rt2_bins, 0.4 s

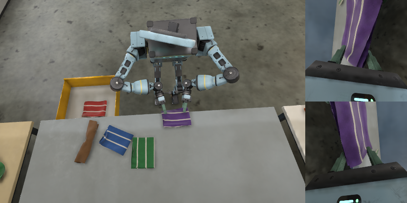R 536 -80 801, 89 22 -40, 41 1 91, 62. L 535 63 802, 89 -23 -40, -41 1 -91, 62. Base. Camera 1039 -141 2000, -45 -2 -89, 5 100 -5

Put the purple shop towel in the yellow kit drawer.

0 122 128 133 128 128 128 137 122 128 133 128 128 128 137 128 128 128
